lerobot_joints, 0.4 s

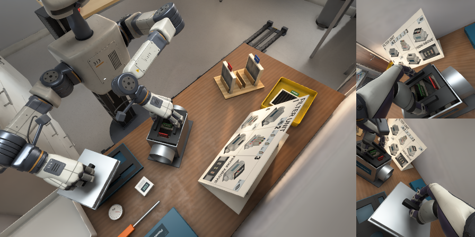R joints 78 75 -40 103 -88 92 -173, 490 -398 240, -1 1 -100, 94 34 0, 10, tips 16 34 124, 24 59 126, 7 58 126, -10 43 56, -22 42 51. L joints 116 -2 -99 84 78 -96 101, 551 -81 173, 4 7 -100, -93 -35 -6, 86, tips 15 3 125, 24 -98 126, 6 -98 125, -10 -42 56, -22 -41 51. Torso joints 561. Base. Camera 853 -306 809, -37 35 -86, 79 60 -9
{"right_j1.pos": 78.1, "right_j2.pos": 75.5, "right_j3.pos": -40.0, "right_j4.pos": 103.1, "right_j5.pos": -88.2, "right_j6.pos": 91.6, "right_j7.pos": -172.8, "right_grip.pos": 10, "right_thumb_x.pos": 16.0, "right_thumb_y.pos": 33.7, "right_thumb_z.pos": 124.1, "right_index_x.pos": 24.2, "right_index_y.pos": 58.7, "right_index_z.pos": 125.7, "right_middle_x.pos": 6.6, "right_middle_y.pos": 58.2, "right_middle_z.pos": 125.7, "right_ring_x.pos": -10.1, "right_ring_y.pos": 43.1, "right_ring_z.pos": 55.9, "right_little_x.pos": -21.9, "right_little_y.pos": 41.8, "right_little_z.pos": 50.6, "left_j1.pos": 115.6, "left_j2.pos": -1.5, "left_j3.pos": -98.7, "left_j4.pos": 83.8, "left_j5.pos": 77.6, "left_j6.pos": -96.0, "left_j7.pos": 101.4, "left_grip.pos": 90, "left_thumb_x.pos": 15.1, "left_thumb_y.pos": 3.4, "left_thumb_z.pos": 124.7, "left_index_x.pos": 24.1, "left_index_y.pos": -97.8, "left_index_z.pos": 125.7, "left_middle_x.pos": 6.1, "left_middle_y.pos": -97.8, "left_middle_z.pos": 125.3, "left_ring_x.pos": -9.8, "left_ring_y.pos": -42.1, "left_ring_z.pos": 56.5, "left_little_x.pos": -21.9, "left_little_y.pos": -41.5, "left_little_z.pos": 51.1, "t1.pos": 560.8, "forward.pos": 0.0, "left.pos": 0.0, "turn_left.pos": 0.0}

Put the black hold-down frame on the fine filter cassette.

{"right_j1.pos": 78.2, "right_j2.pos": 75.4, "right_j3.pos": -39.9, "right_j4.pos": 103.1, "right_j5.pos": -88.2, "right_j6.pos": 91.8, "right_j7.pos": -172.7, "right_grip.pos": 0, "right_thumb_x.pos": 16.1, "right_thumb_y.pos": 44.3, "right_thumb_z.pos": 121.2, "right_index_x.pos": 23.3, "right_index_y.pos": 53.2, "right_index_z.pos": 123.7, "right_middle_x.pos": 6.4, "right_middle_y.pos": 52.8, "right_middle_z.pos": 123.4, "right_ring_x.pos": -10.7, "right_ring_y.pos": 42.5, "right_ring_z.pos": 55.7, "right_little_x.pos": -21.3, "right_little_y.pos": 41.0, "right_little_z.pos": 51.3, "left_j1.pos": 114.8, "left_j2.pos": -2.0, "left_j3.pos": -98.6, "left_j4.pos": 84.1, "left_j5.pos": 77.2, "left_j6.pos": -96.1, "left_j7.pos": 102.4, "left_grip.pos": 75, "left_thumb_x.pos": 16.8, "left_thumb_y.pos": -29.4, "left_thumb_z.pos": 124.6, "left_index_x.pos": 23.4, "left_index_y.pos": -81.2, "left_index_z.pos": 127.6, "left_middle_x.pos": 6.1, "left_middle_y.pos": -81.1, "left_middle_z.pos": 125.1, "left_ring_x.pos": -9.9, "left_ring_y.pos": -41.4, "left_ring_z.pos": 56.6, "left_little_x.pos": -21.2, "left_little_y.pos": -40.6, "left_little_z.pos": 51.8, "t1.pos": 560.9, "forward.pos": 0.0, "left.pos": 0.0, "turn_left.pos": 0.0}
